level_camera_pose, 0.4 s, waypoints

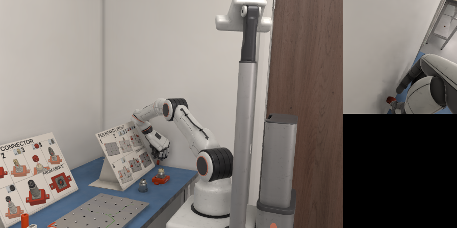R -59 561 1938, -9 91 41, 95 20 -22, 9, tips 21 45 177, 22 88 178, 9 62 106, -14 58 93, -30 55 85. Base. Camera 614, 0 15 99, 100 -3 0
R485640735491591541595520478009t500500500i500500500m500500500r500500500l500500500 B500500500

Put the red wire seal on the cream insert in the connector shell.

R484647736491591541596520478008t500501500
